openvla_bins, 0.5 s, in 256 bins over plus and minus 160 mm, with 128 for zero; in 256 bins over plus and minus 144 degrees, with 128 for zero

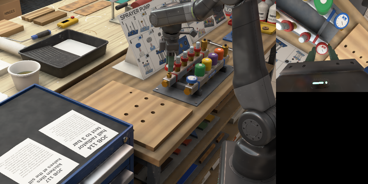R 129 -106 1558, 0 85 53, 8 53 -85, 42. Base. Camera 846, 0 -85 -53

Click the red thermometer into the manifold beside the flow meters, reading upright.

127 137 134 128 128 128 75 128 128 128
